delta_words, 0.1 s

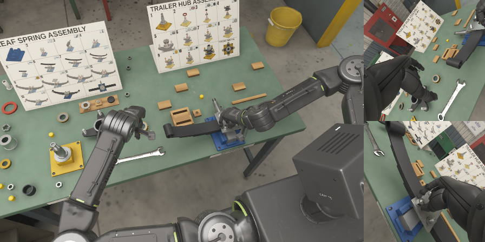R 194 875 463, -1 100 0, -68 0 74, 0, tips 2 29 105, 24 46 105, 6 37 62, -8 35 55, -18 34 49. L -111 755 396, 0 100 0, -14 0 -99, 45, tips 13 0 104, 13 -79 106, 6 -37 62, -8 -34 55, -18 -33 50. Base. Camera 988, 3 88 48, 100 -3 0

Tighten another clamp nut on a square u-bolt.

R right 0 open 1t507504500i496495499m500500500r500500500l500500500 L right 0 close 1t500500500i500500500m500500499r500500499l500500500 B500500500
